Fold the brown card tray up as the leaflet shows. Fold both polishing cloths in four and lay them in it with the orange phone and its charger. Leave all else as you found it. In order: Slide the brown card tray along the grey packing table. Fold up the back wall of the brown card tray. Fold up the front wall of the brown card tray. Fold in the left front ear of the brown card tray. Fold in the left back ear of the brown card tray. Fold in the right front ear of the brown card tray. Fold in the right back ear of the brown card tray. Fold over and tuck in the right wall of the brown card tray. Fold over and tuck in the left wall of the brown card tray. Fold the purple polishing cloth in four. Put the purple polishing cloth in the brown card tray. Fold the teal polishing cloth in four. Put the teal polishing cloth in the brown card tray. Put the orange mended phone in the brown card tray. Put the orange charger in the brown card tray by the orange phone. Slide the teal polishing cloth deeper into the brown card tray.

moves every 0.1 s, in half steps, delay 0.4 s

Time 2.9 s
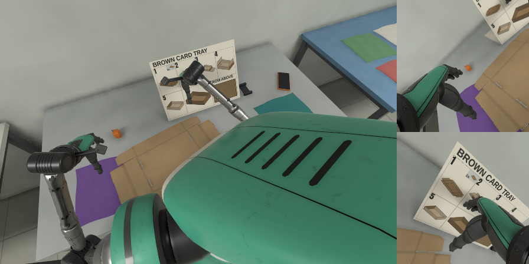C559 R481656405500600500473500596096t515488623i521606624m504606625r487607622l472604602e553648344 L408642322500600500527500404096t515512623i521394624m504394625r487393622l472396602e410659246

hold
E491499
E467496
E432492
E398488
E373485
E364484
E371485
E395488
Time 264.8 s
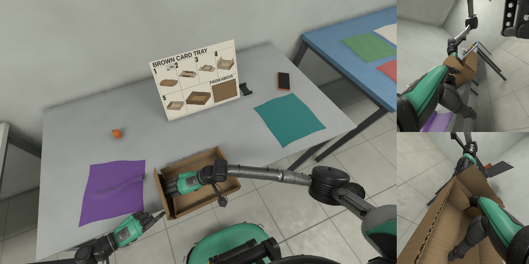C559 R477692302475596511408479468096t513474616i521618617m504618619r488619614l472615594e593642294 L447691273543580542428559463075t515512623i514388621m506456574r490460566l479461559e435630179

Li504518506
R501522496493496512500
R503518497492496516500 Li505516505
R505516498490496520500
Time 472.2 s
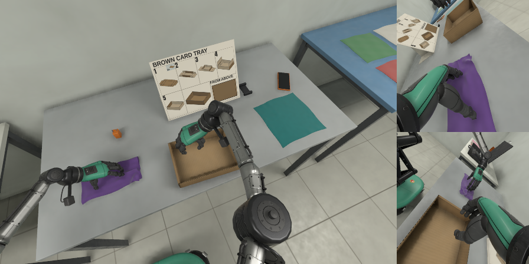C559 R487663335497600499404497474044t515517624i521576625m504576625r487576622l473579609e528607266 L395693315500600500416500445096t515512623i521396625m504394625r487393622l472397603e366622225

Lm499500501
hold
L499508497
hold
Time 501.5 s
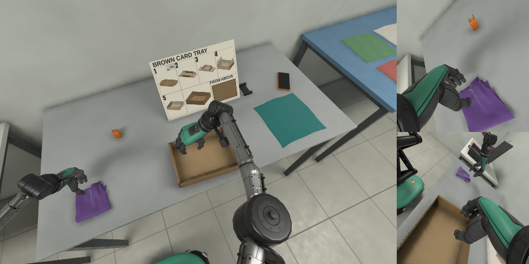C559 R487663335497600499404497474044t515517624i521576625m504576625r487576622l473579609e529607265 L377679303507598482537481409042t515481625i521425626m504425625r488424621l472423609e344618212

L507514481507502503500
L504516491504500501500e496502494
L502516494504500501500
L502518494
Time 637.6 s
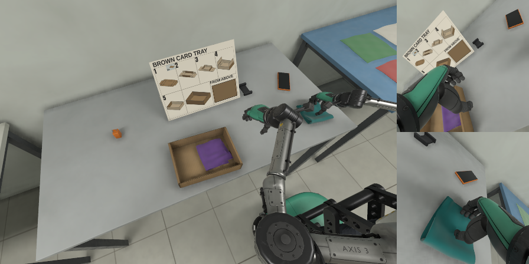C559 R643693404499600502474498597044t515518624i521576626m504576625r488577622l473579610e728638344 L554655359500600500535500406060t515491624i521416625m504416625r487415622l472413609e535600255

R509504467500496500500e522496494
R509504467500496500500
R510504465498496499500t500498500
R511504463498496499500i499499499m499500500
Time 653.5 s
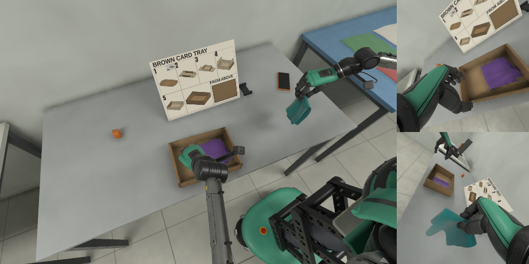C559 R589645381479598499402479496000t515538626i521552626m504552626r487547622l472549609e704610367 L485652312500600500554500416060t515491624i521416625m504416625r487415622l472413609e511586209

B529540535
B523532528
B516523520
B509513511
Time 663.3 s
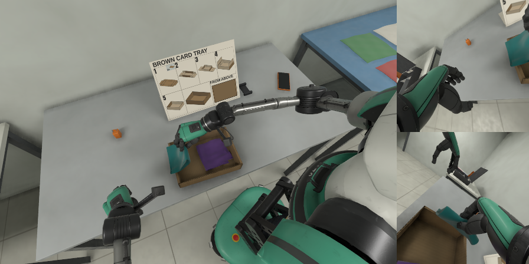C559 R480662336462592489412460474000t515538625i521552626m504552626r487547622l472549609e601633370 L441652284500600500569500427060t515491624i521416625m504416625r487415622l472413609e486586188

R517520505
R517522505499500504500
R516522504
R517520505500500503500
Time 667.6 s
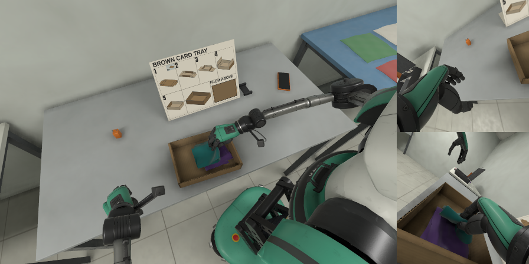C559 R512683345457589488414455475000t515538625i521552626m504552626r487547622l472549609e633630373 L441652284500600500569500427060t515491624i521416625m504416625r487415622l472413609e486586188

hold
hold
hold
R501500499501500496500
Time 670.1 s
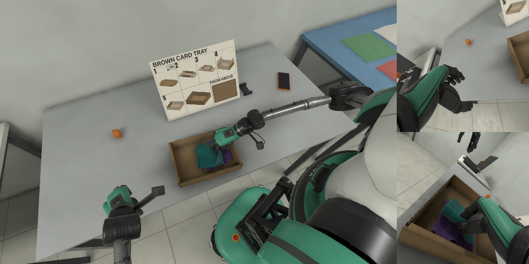C559 R515686343474596493408473473000t515538625i521552626m504552626r487547622l472549609e630632372 L441652284500600500569500427060t515491624i521416625m504416625r487415622l472413609e486586188

R504496501503500491500t499488499i497512499m500513499r499520500l500520500
R504496501504500490500t500485500i499517499m500515500r500515500
R504498501504500490500t500485501i499515500r501508499l501508499
R504498501501500490500t500494500i499508500r501505499l501505499
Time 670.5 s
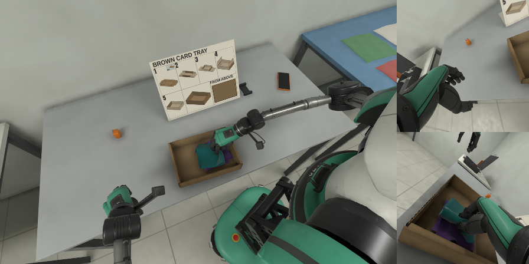C559 R515686343475596493407474473000t515538625i523552626m504553626r487550622l471551610e630632372 L441652284500600500569500427060t515491624i521416625m504416625r487415622l472413609e486586188

R504498501501500490500i500502500
R504498501503500491500
R506498500504500490500
R506498500504500490500
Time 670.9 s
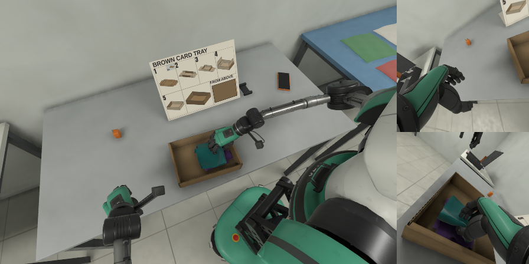C559 R516686344482598495406481472030t515524624i521569625m504569625r488566622l472569610e628631373 L441652284500600500569500427060t515491624i521416625m504416625r487415622l472413609e486586188

R503498500503500491500
R501498501503500491500
R501498501
hold
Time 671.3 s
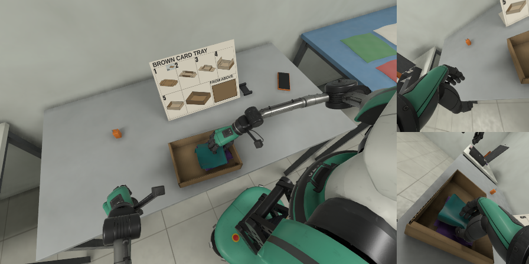C559 R517686344488599497405488472031t515524624i521570625m504570625r488569621l472572609e627631374 L441652284500600500569500427060t515491624i521416625m504416625r487415622l472413609e486586188

hold
hold
R503492500
R504484501500500497500
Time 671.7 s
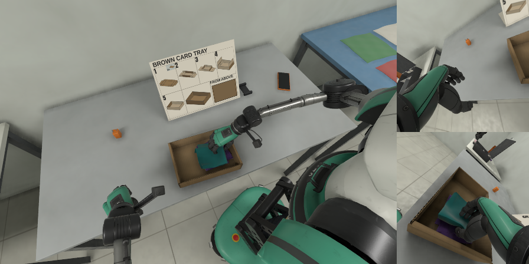C559 R518686344493600498404493472031t515524624i521570625m504570625r488569621l472572609e625631374 L441652284500600500569500427060t515491624i521416625m504416625r487415622l472413609e486586188

R504478501
R504478501
R504480501
R503478500501500499500
R503470500
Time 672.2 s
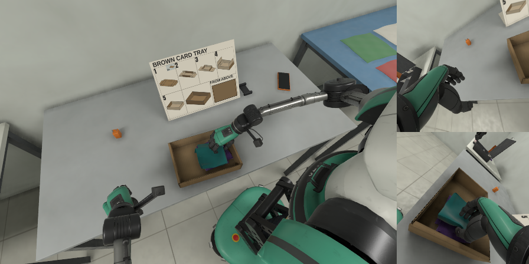C559 R519683344494600498404494472031t515524624i521570625m504570625r488569621l472572609e625630375 L441652284500600500569500427060t515491624i521416625m504416625r487415622l472413609e486586188

R503458500500500497500
R504454501500500497500
R503456500500500497500e495480514
R503474500
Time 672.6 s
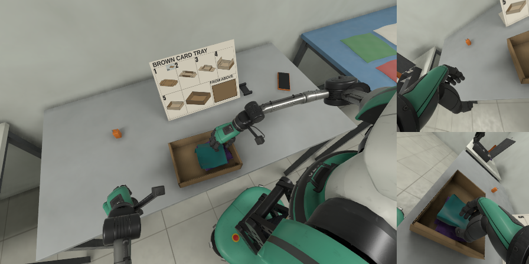C559 R519678344495600499404495472031t515524624i521570625m504570625r488569621l472572609e626628376 L441652284500600500569500427060t515491624i521416625m504416625r487415622l472413609e486586188

hold
R500498500
hold
hold
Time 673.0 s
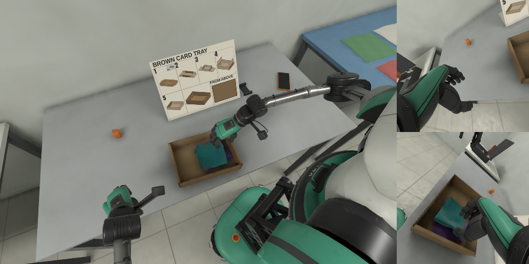C559 R520670345497600499404496472031t515524624i521570625m504570625r488569621l472572609e625625378 L441652284500600500569500427060t515491624i521416625m504416625r487415622l472413609e486586188

hold
R529498522500504500500t500494500i500506500m500506500r500507500l500506500
R559496546500506500500t500489500i500511500m500512500r500512500l501508500
R577494558501508499500t500484500i500516500m500516500r500515501l500516500
R577494558500510497500t500482500i500517500m500517500r500517500l500515499
R576496557500510497500t500485500i500514500m500514500r500514500l500512498
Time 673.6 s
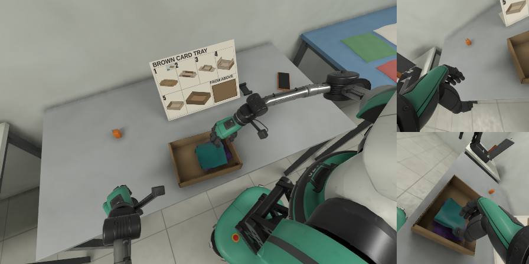C559 R520670345496600499404496472031t515524624i521570625m504570625r488570621l472572609e627624378 L441652284500600500569500427060t515491624i521416625m504416625r487415622l472413609e486586188

R574496556499510499500
R574494556499510499500l500504498
R573494557499510499500l500503499
R574496558501508499500
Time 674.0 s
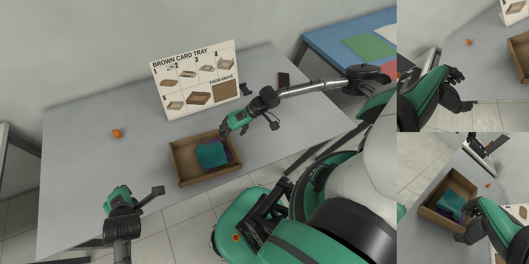C559 R537669358497600499402497479073t515503624i521591625m504591626r488591622l472591608e645615378 L441652284500600500569500427060t515491624i521416625m504416625r487415622l472413609e486586188

R576496557501508499500
R574494556500510497500
R574494556499510499500
R573494557499508499500
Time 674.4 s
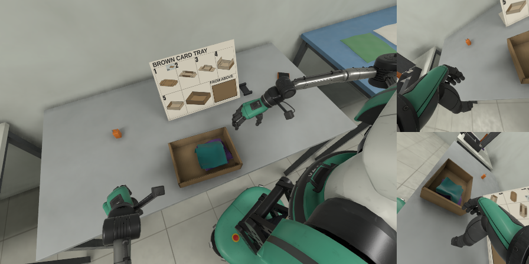C559 R552668369498600500401498486081t515499624i521594625m504594625r488594622l472596606e659602375 L441652284500600500569500427060t515491624i521416625m504416625r487415622l472413609e486586188

R574496558500508497500
R574496558500510497500
R576494557500510500500
R574494556500510500500
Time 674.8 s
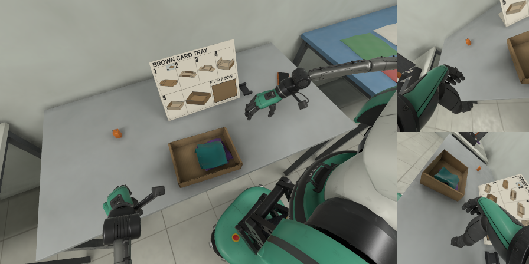C559 R566667379498600500400498491081t515499624i521594625m504594625r488594622l472596607e669589369 L441652284500600500569500427060t515491624i521416625m504416625r487415622l472413609e486586188

R570496557501510499500t500498500i500503500m500503500r500503500l500502499
R559504560500508497500t500492500i500505501m500508500r500509500l500506497
R545514563499506499500r500508500
R536520563500506500500i500505500
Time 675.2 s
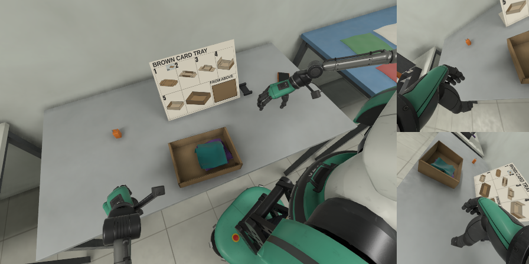C559 R583666392499600500400499499081t515499624i521594625m504594625r488594622l472596607e674579362 L441652284500600500569500427060t515491624i521416625m504416625r487415622l472413609e486586188

R533520563500506500500
R533518563500508500500
R533518563500508500500
R535520562501508499500
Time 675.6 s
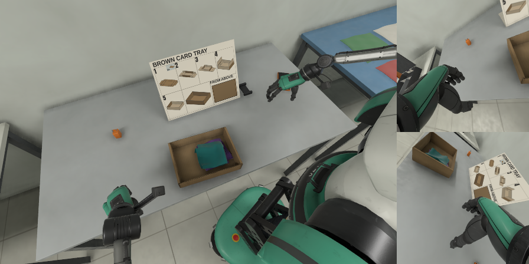C559 R593668404500600500400500504095t515491624i521600626m504602625r488603622l472601604e675579362 L441652284500600500569500427060t515491624i521416625m504416625r487415622l472413609e486586188

R533518563501506499500
R535518565500506500500
R535518565500506500500
R535520562500508500500
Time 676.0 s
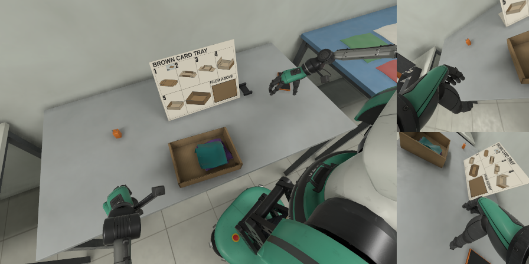C559 R599672416500600499400500509096t515491624i521601626m504602625r488603622l472602604e673583364 L441652284500600500569500427060t515491624i521416625m504416625r487415622l472413609e486586188

R535520562501508499500
R533518563501508499500
R533518563503506500500
R533518563501506501500
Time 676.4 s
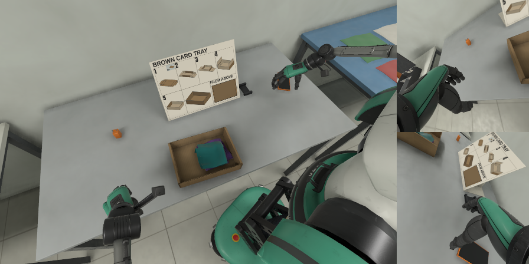C559 R607676430500600499401500514096t515491624i521601626m504602625r488603622l472602604e670589368 L441652284500600500569500427060t515491624i521416625m504416625r487415622l472413609e486586188

R535520565500508500500
R535520565501508499500
R532518559501506499500
R522510538
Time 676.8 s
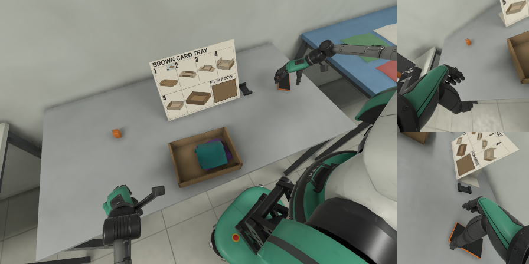C559 R614680442500600500402500518096t515491624i521601626m504602625r488603622l472602604e665596372 L441652284500600500569500427060t515491624i521416625m504416625r487415622l472413609e486586188

hold
R501498501501502499500
R500498500
hold
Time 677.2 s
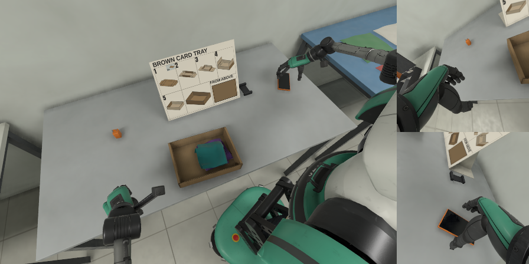C559 R620684454499600499403500522096t515491624i521601626m504602625r488603622l472602604e655604376 L441652284500600500569500427060t515491624i521416625m504416625r487415622l472413609e486586188

hold
hold
hold
R500498500
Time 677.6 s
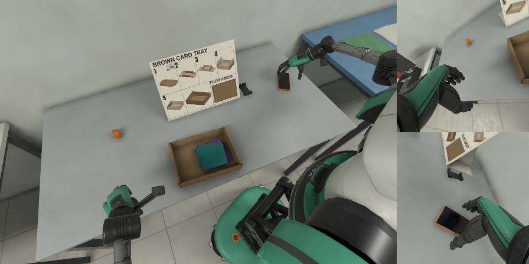C559 R621684455500600500403500523096t515491624i521601626m504602625r488603622l472602604e655604376 L441652283500600500569500427060t515491624i521416625m504416625r487415622l472413609e486586188

hold
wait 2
R497510506501498501500t500505501i500499500m500495500r500495500l500496502
R494520511
R492526514500496503500t500504500
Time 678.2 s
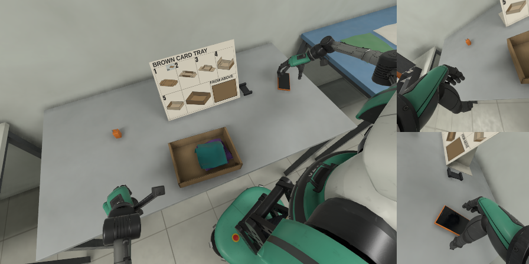C559 R621684455500600500403500523096t515491624i521601626m504602625r488603622l472602604e655604376 L441652284500600500569500427060t515491624i521416625m504416625r487415622l472413609e486586188

R493524513500496503500
R496520507
R499512501i500505498
R500510500t500505501m500498500
R501512499t501500500i500506498m501500500l500501500
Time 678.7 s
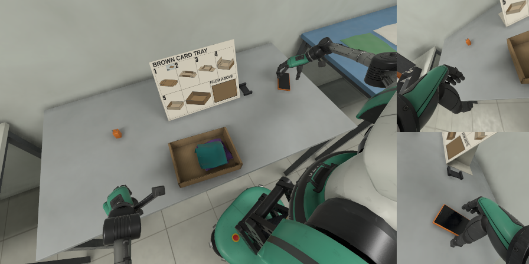C559 R619689457498600500402498521085t515496625i521596627m504597625r488598622l472598606e647610379 L441652284500600500569500427060t515491624i521416625m504416625r487415622l472413609e486586188

R500514500t500499500i500503498
R500514500m500501500
R499512501t500499500
R500510500i500504498
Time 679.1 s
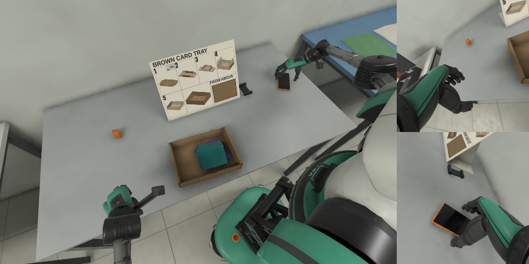C559 R619691458498600500402498521083t515498625i521596627m504597625r488598622l472598606e644612379 L441652284500600500569500427060t515491624i521416625m504416625r487415622l472413609e486586188

R500506500l500501500
Rt500503500i500508498m500499500
Rt500511501i500503499m500497500
Rt500520501i500497501m500494500
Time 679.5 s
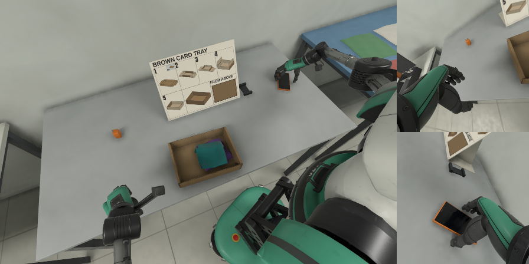C559 R619694458498600500402498521085t515496625i521595627m504597625r488598622l473597606e641614380 L441652284500600500569500427060t515491624i521416625m504416625r487415622l472413609e486586188

Rt500499500i500503499m500498500r500498500
Rt500493499i500499499r500497500l500499501
R500502500i500501499
R500504500t500495499i500498499l500498501
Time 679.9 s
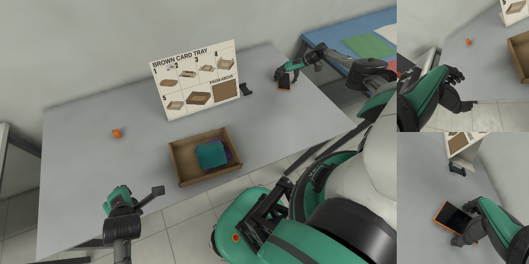C559 R619694458498600500402498521080t515503625i521599626m504595625r488598622l473598606e640614380 L441652284500600500569500427060t515491624i521416625m504416625r487415622l472413609e486586188

Ri500497500
Rt500506501i500499501m500498500
R500500500t500501500i500499500m500501500
Rt500505500i500494499m500495500r500494500l500495502
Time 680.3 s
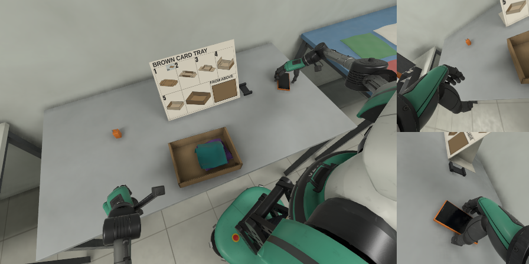C559 R619695458498600500402498521081t515500625i521597626m504594625r488595622l473596606e639615380 L441652284500600500569500427060t515491624i521416625m504416625r487415622l472413609e486586188

Rt500509500i500492499m500490500r500489500l500490503
Rt500510500i500491500m500488500r500488500l500489502
Rt500510500i500488500m500489500r500489500
Rt500503500i500498500m500499500r500497500
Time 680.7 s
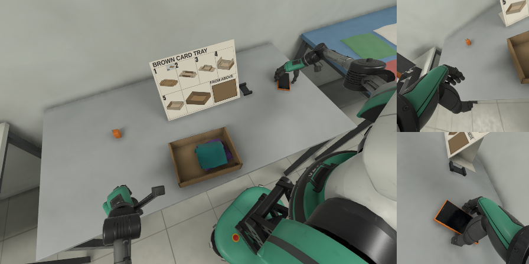C559 R619695458498600500402498521078t515501625i521595626m504594625r488595622l473596607e639615380 L441652284500600500569500427060t515491624i521416625m504416625r487415622l472413609e486586188

Rt501516499i500495500m500497499
Rt501530497i500490500m500495499r500498500
Rt502533495i500486499m500492498r500497500
Rt501533494i500483498m500489498r500496500l500499500
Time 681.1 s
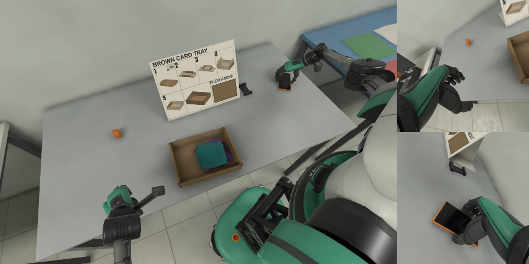C559 R619695458498600500402498521065t515505625i521584626m504584626r488582622l473584609e639615380 L441652284500600500569500427060t515491624i521416625m504416625r487415622l472413609e486586188

Ri500482498m501488498l500497500
hold
hold
hold
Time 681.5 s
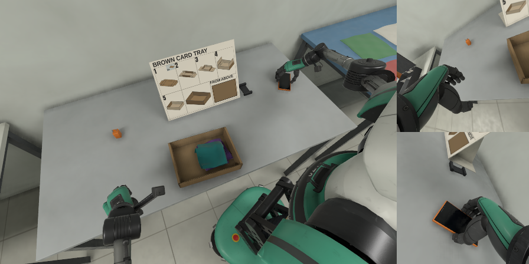C559 R619695458498600500402498521062t516508624i521585625m504585625r488583622l473582609e639615380 L441652284500600500569500427060t515491624i521416625m504416625r487415622l472413609e486586188

hold
hold
hold
hold
hold
Rt499532494
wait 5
R501496499
R500490497
R500484497
R500480497t501532495m500488498r501496499e524478498
R500480497t504531494i500482498m500485498r500496499l500496500
R499478499t505529494r500496500
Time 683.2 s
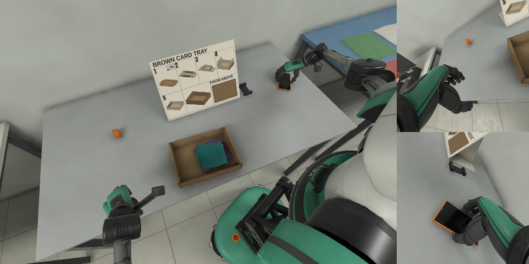C559 R619695458498600500402498521062t515508624i521585626m504586625r488583622l472581609e641614380 L441652284500600500569500427060t515491624i521416625m504416625r487415622l472413609e486586188

R497482497t504528495
R500484497t503527495i500482497r500497500
R501488499t503526495m500486497r500497500
Ri500483498r500497500
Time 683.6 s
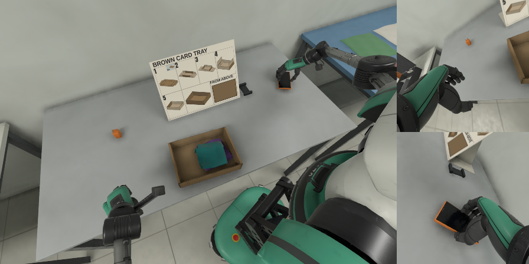C559 R619691457498600500402498521056t513513624i521583626m505586626r488578621l472579609e646610379 L441652284500600500569500427060t515491624i521416625m504416625r487415622l472413609e486586188

Rt502525496i500484498
hold
R499500499t502524496i499485498m499487497r500501500
R500504500r500502500
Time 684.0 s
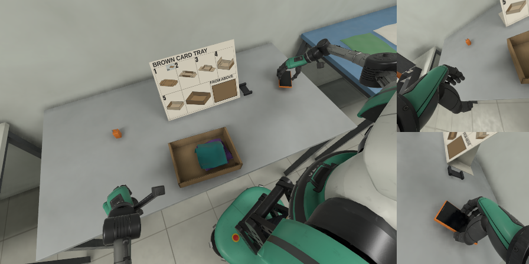C559 R619688457498600500402498521057t515513624i521583626m505585626r488573621l472577609e649608379 L441652284500600500569500427060t515491624i521416625m504416625r487415622l472413609e486586188

R501506501t502525496
R500508503t502526495i500484498r500499500
R500510503
R500510503
R501510501t501527495m501486497
